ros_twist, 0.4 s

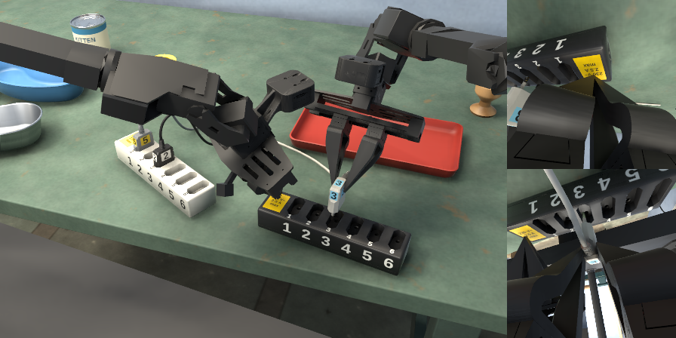R 364 -162 891, -71 7 -70, -10 -100 -1, 13. L 360 -77 854, 39 -28 -87, 57 82 -1, 0. Camera -147 -268 1322, 71 32 -62, 39 -92 -2

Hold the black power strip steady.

right_twist: {linear: {x: -0.004, y: 0.002, z: -0.015}, angular: {x: 0.00, y: -0.02, z: 0.01}}
right_gripper: {position: 0.003}
left_twist: {linear: {x: 0.000, y: -0.001, z: -0.010}, angular: {x: 0.00, y: 0.00, z: 0.00}}
left_gripper: {position: 0.000}
